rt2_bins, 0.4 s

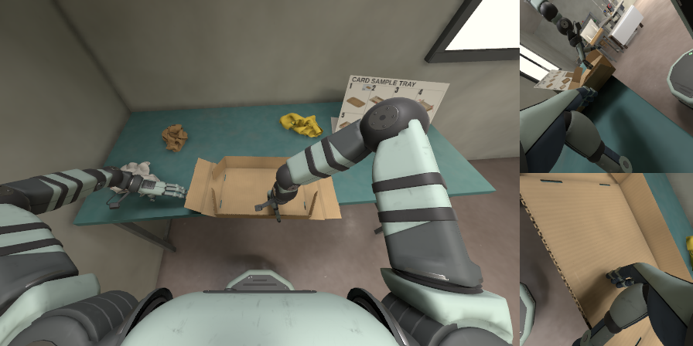R 399 -53 830, -34 -9 -94, 91 21 -35, 81, tips 11 -20 98, 18 89 104, 3 89 103, -10 90 102. L 439 364 831, 1 -21 -98, -3 98 -21, 81, tips 13 31 89, 18 -110 90, 3 -111 91, -11 -111 88. Base. Head 0 55. Camera 123 2 1466, 57 0 -82, 0 -100 0

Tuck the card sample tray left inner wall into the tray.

0 131 129 128 128 133 128 0 128 135 130 128 126 129 128 122 129 127 123 128 128 128 128 128 128 128 0 128 128 128 128 128 128 128 128 128 128 128 128 128 128 128 128 128
